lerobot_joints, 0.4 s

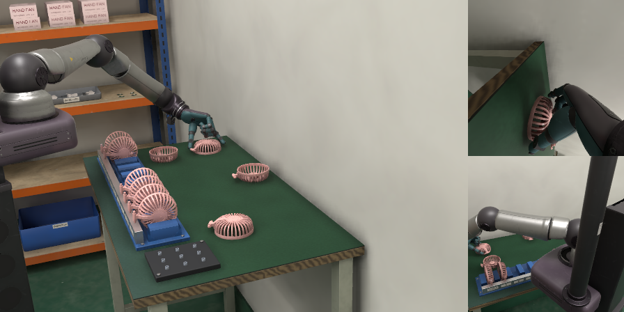R joints -32 89 -18 39 -43 69 59, 676 101 800, -28 -69 -66, 92 -38 1, 71, tips 15 -12 123, 15 105 124, 6 44 74, -10 40 66, -21 39 60. Torso joints 734. Base. Camera -436 -1461 1408, 58 74 -32, 77 -63 -5
{"j1.pos": -32.5, "j2.pos": 89.0, "j3.pos": -18.2, "j4.pos": 39.3, "j5.pos": -42.9, "j6.pos": 68.7, "j7.pos": 58.7, "grip.pos": 74, "thumb_x.pos": 14.8, "thumb_y.pos": -12.0, "thumb_z.pos": 123.1, "index_x.pos": 14.8, "index_y.pos": 104.7, "index_z.pos": 124.0, "middle_x.pos": 6.4, "middle_y.pos": 43.8, "middle_z.pos": 74.3, "ring_x.pos": -9.7, "ring_y.pos": 40.2, "ring_z.pos": 66.1, "little_x.pos": -21.3, "little_y.pos": 39.0, "little_z.pos": 59.6, "t1.pos": 734.1, "forward.pos": 0.0, "left.pos": 0.0, "turn_left.pos": 0.0}

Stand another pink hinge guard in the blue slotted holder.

{"j1.pos": -32.5, "j2.pos": 89.1, "j3.pos": -18.4, "j4.pos": 40.4, "j5.pos": -43.0, "j6.pos": 67.6, "j7.pos": 59.6, "grip.pos": 74, "thumb_x.pos": 14.8, "thumb_y.pos": -11.9, "thumb_z.pos": 123.6, "index_x.pos": 14.7, "index_y.pos": 106.1, "index_z.pos": 123.8, "middle_x.pos": 6.4, "middle_y.pos": 43.8, "middle_z.pos": 74.4, "ring_x.pos": -9.7, "ring_y.pos": 40.2, "ring_z.pos": 66.2, "little_x.pos": -21.1, "little_y.pos": 39.0, "little_z.pos": 59.5, "t1.pos": 734.2, "forward.pos": -0.3, "left.pos": -0.1, "turn_left.pos": 0.0}
